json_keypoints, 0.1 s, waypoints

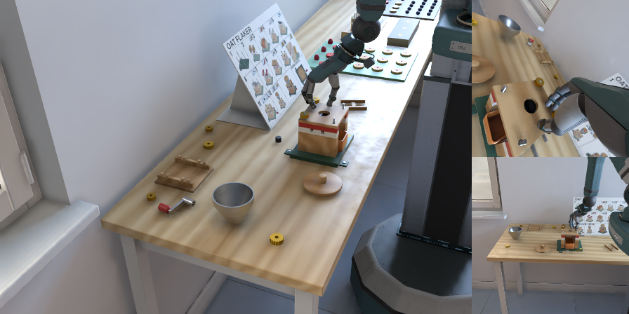R 284 -359 132, 0 0 -100, 50 -87 0, 30, tips 15 24 125, 21 69 125, 4 70 125. Base. Camera 1603 63 849, -74 -40 -54, -45 89 -5
{"arm": {"points": [283.9, -358.4, 252.1, 271.7, -337.2, 132.0, 296.6, -380.4, 132.2], "thumb": [14.9, 24.5, 124.7], "index": [21.5, 69.0, 125.3], "middle": [3.6, 69.6, 125.4]}, "base": [0.0, 0.0, 0.000]}

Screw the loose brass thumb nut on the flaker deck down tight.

{"arm": {"points": [259.0, -372.9, 251.6, 247.2, -351.3, 131.6, 271.4, -394.6, 131.6], "thumb": [14.7, 24.6, 124.7]}, "base": [-0.1, 0.0, 0.000]}
